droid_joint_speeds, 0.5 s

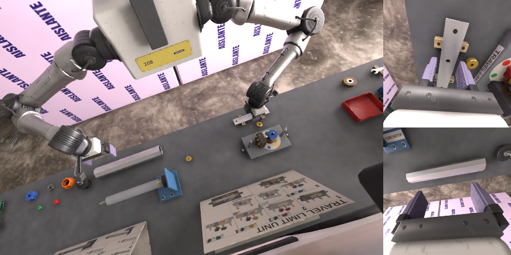R joints 5 76 -12 138 -104 96 -131, 315 -371 223, 0 0 -100, 0 -100 0, 94. L joints 15 67 -58 130 45 -77 150, 274 307 34, 0 0 -100, 100 0 0, 42. Torso joints 446. Base. Camera 659 24 851, -46 -3 -89, 28 94 -18

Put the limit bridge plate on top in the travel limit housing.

[0.00, 0.00, 0.00, 0.00, 0.00, 0.00, 0.00, 0.00, 0.04, 0.00, -0.08, -0.04, -0.01, 0.05, 0.00, 1.00, -0.001, 0.000, 0.000, 0.000]
